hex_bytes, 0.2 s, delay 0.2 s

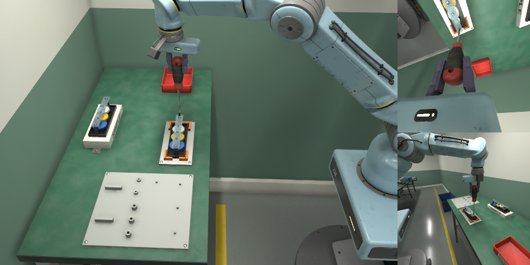R -75 520 904, 0 100 -2, -98 0 22, 31. Base. Camera 741, 0 65 76, 100 0 0

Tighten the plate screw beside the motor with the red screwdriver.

7F57FE8007EA8058CFFA9800800800
